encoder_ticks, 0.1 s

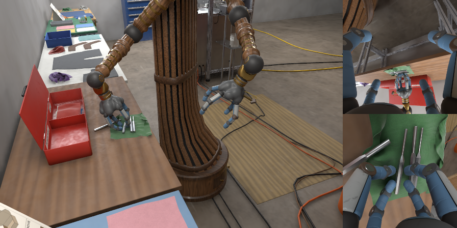R joints -2 -47 75 87 64 -86 -75, -120 -633 876, 27 21 -94, 96 -14 24, 32, tips 0 -26 179, 26 0 179, 0 26 179, -26 -1 179. L joints -52 55 -37 27 61 -82 -147, 331 -480 983, -49 -14 -86, 78 -51 -36, 160, tips 0 89 179, 90 0 179, 0 -90 179, -90 0 179. Torso joints 600. Base. Camera 654 -1505 1599, -42 75 -51, 88 47 -3
2021,1510,2899,3037,2781,1066,1189,32,0,-26,179,26,0,179,0,26,179,-26,-1,179,1459,2676,1632,2351,2745,1110,378,160,0,89,179,90,0,179,0,-90,179,-90,0,179,600,0,0,2048

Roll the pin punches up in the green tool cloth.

1998,1511,2920,2998,2822,1043,1166,34,0,-27,179,26,0,179,0,27,179,-27,-1,179,1460,2676,1632,2352,2745,1110,378,159,0,90,179,90,0,178,0,-89,178,-90,0,178,600,0,0,2048
